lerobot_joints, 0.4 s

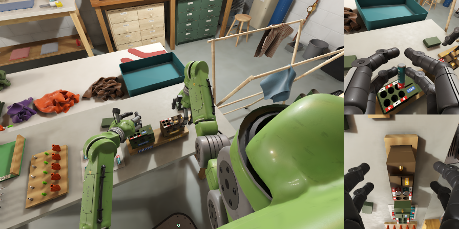R joints 27 -8 74 45 131 150 -74, 487 -350 994, 4 20 -98, -99 17 0, 100, tips 18 -58 147, 18 58 146, -18 58 146, -18 -58 146. L joints -29 -24 60 75 34 -61 98, 551 -133 1054, 62 -62 -48, -64 -76 15, 6, tips 18 11 147, 18 -11 146, -18 -13 147, -18 13 147. Torso joints 783. Base. Camera 96 -42 1624, 52 -34 -78, -54 -84 0
{"right_j1.pos": 27.2, "right_j2.pos": -7.5, "right_j3.pos": 73.5, "right_j4.pos": 44.6, "right_j5.pos": 130.7, "right_j6.pos": 150.0, "right_j7.pos": -74.5, "right_grip.pos": 79, "right_thumb_x.pos": 18.5, "right_thumb_y.pos": -57.9, "right_thumb_z.pos": 146.9, "right_index_x.pos": 18.4, "right_index_y.pos": 58.0, "right_index_z.pos": 146.4, "right_middle_x.pos": -18.4, "right_middle_y.pos": 57.8, "right_middle_z.pos": 146.5, "right_ring_x.pos": -18.4, "right_ring_y.pos": -57.8, "right_ring_z.pos": 146.5, "left_j1.pos": -29.1, "left_j2.pos": -23.6, "left_j3.pos": 59.8, "left_j4.pos": 74.9, "left_j5.pos": 34.1, "left_j6.pos": -61.1, "left_j7.pos": 97.7, "left_grip.pos": 5, "left_thumb_x.pos": 18.4, "left_thumb_y.pos": 11.4, "left_thumb_z.pos": 146.5, "left_index_x.pos": 18.4, "left_index_y.pos": -11.1, "left_index_z.pos": 146.4, "left_middle_x.pos": -18.4, "left_middle_y.pos": -12.6, "left_middle_z.pos": 147.2, "left_ring_x.pos": -18.4, "left_ring_y.pos": 13.3, "left_ring_z.pos": 147.3, "t1.pos": 783.2, "forward.pos": 0.0, "left.pos": 0.0, "turn_left.pos": 0.0}

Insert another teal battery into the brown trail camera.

{"right_j1.pos": 27.1, "right_j2.pos": -7.8, "right_j3.pos": 74.4, "right_j4.pos": 43.5, "right_j5.pos": 131.5, "right_j6.pos": 149.0, "right_j7.pos": -73.6, "right_grip.pos": 79, "right_thumb_x.pos": 18.5, "right_thumb_y.pos": -58.1, "right_thumb_z.pos": 146.9, "right_index_x.pos": 18.4, "right_index_y.pos": 57.4, "right_index_z.pos": 146.6, "right_middle_x.pos": -18.4, "right_middle_y.pos": 58.4, "right_middle_z.pos": 146.9, "right_ring_x.pos": -18.4, "right_ring_y.pos": -58.0, "right_ring_z.pos": 146.4, "left_j1.pos": -37.8, "left_j2.pos": -14.3, "left_j3.pos": 34.4, "left_j4.pos": 79.0, "left_j5.pos": 57.0, "left_j6.pos": -24.9, "left_j7.pos": 49.4, "left_grip.pos": 5, "left_thumb_x.pos": 18.4, "left_thumb_y.pos": 11.4, "left_thumb_z.pos": 146.5, "left_index_x.pos": 18.4, "left_index_y.pos": -10.8, "left_index_z.pos": 146.7, "left_middle_x.pos": -18.4, "left_middle_y.pos": -5.6, "left_middle_z.pos": 144.2, "left_ring_x.pos": -18.4, "left_ring_y.pos": 5.3, "left_ring_z.pos": 144.3, "t1.pos": 783.3, "forward.pos": 0.0, "left.pos": 0.0, "turn_left.pos": 0.0}
